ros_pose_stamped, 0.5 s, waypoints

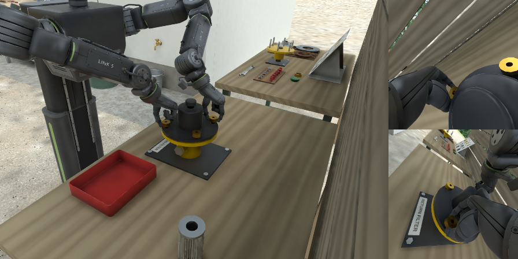R 450 -55 135, -1 -1 -100, 48 88 -1, 12, tips 10 23 104, 16 59 105, 5 37 55, -8 33 50, -18 33 45. L 564 60 135, -1 0 -100, -97 -23 1, 14, tips 11 -22 104, 12 -59 105, 5 -37 54, -8 -34 49, -18 -33 44. Base. Camera 906 -682 572, -42 75 -51, 86 51 4
right_pose: {position: {x: 0.4498, y: -0.0552, z: 0.1347}, orientation: {x: -0.246, y: -0.969, z: 0.006, w: 0.003}}
right_gripper: {position: 0.0121}
right_thumb: {thumb_x: 0.0104, thumb_y: 0.0232, thumb_z: 0.1036}
right_index: {index_x: 0.0157, index_y: 0.0592, index_z: 0.1053}
right_middle: {middle_x: 0.0053, middle_y: 0.0366, middle_z: 0.0546}
right_ring: {ring_x: -0.0081, ring_y: 0.0331, ring_z: 0.0495}
right_little: {little_x: -0.0181, little_y: 0.0330, little_z: 0.0450}
left_pose: {position: {x: 0.5643, y: 0.0602, z: 0.1350}, orientation: {x: 0.785, y: -0.620, z: -0.003, w: 0.001}}
left_gripper: {position: 0.0135}
left_thumb: {thumb_x: 0.0111, thumb_y: -0.0217, thumb_z: 0.1042}
left_index: {index_x: 0.0120, index_y: -0.0592, index_z: 0.1051}
left_middle: {middle_x: 0.0054, middle_y: -0.0366, middle_z: 0.0539}
left_ring: {ring_x: -0.0080, ring_y: -0.0337, ring_z: 0.0487}
left_little: {little_x: -0.0181, little_y: -0.0330, little_z: 0.0438}
base: {forward: 0.0000, left: 0.0000, turn_left: 0.000}

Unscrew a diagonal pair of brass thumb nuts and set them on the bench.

right_pose: {position: {x: 0.4510, y: -0.0531, z: 0.1355}, orientation: {x: -0.679, y: -0.734, z: -0.001, w: 0.001}}
right_gripper: {position: 0.0156}
right_thumb: {thumb_x: 0.0100, thumb_y: 0.0195, thumb_z: 0.1035}
right_index: {index_x: 0.0167, index_y: 0.0602, index_z: 0.1054}
right_middle: {middle_x: 0.0053, middle_y: 0.0366, middle_z: 0.0558}
right_ring: {ring_x: -0.0081, ring_y: 0.0332, ring_z: 0.0502}
right_little: {little_x: -0.0179, little_y: 0.0330, little_z: 0.0452}
left_pose: {position: {x: 0.5641, y: 0.0601, z: 0.1356}, orientation: {x: 0.394, y: -0.919, z: -0.005, w: 0.002}}
left_gripper: {position: 0.0200}
left_thumb: {thumb_x: 0.0109, thumb_y: -0.0163, thumb_z: 0.1042}
left_index: {index_x: 0.0120, index_y: -0.0608, index_z: 0.1052}
left_middle: {middle_x: 0.0054, middle_y: -0.0366, middle_z: 0.0580}
left_ring: {ring_x: -0.0080, ring_y: -0.0336, ring_z: 0.0507}
left_little: {little_x: -0.0182, little_y: -0.0333, little_z: 0.0458}
base: {forward: 0.0001, left: -0.0001, turn_left: 0.000}
